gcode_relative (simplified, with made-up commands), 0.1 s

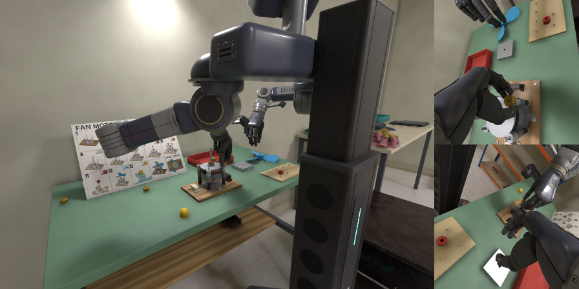R 319 -194 151, 0 0 -100, -34 94 0, 40, tips 15 19 124, 24 74 125, 6 74 125, -10 41 66, -21 39 59. L 283 28 116, 0 11 -99, -54 84 10, 21, tips 15 -26 124, 24 -62 125, 6 -62 125, -10 -40 66, -21 -39 59. Base. Camera -312 503 388, 78 -58 -26, -60 -80 -2

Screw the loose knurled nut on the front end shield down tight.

T1 G91 G1 X0.0 Y0.0 Z0.0 A0.0 B0.0 C0.0 S39.4
T2 G91 G1 X0.0 Y0.0 Z0.0 A0.0 B0.0 C-0.7 S18.5
T2 M100 (middle) 0.0 -1.6 0.1
